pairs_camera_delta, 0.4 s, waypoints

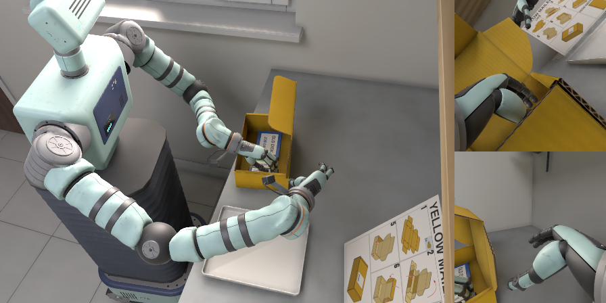R 200 56 959, -3 -15 99, 90 -44 -4, 73, tips 13 -3 104, 17 82 105, 3 82 105. L 124 54 1141, 56 66 50, -76 17 63, 9, tips 13 -30 103, 18 -52 105, 3 -52 105. Base. Camera 952, -9 -65 -76

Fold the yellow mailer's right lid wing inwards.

R: position x=+17 y=+14 z=+8 rotation rx=+1.4 ry=-3.7 rz=+10.0 grip=-1 thumb thumb_x=+0 thumb_y=+0 thumb_z=+0 index index_x=+0 index_y=-1 index_z=+0 middle middle_x=+0 middle_y=+0 middle_z=+0 | L: position x=+2 y=+5 z=+8 rotation rx=+0.4 ry=-0.4 rz=+0.3 grip=+31 thumb thumb_x=-3 thumb_y=+31 thumb_z=+2 index index_x=+0 index_y=-1 index_z=+0 middle middle_x=+0 middle_y=+0 middle_z=+0
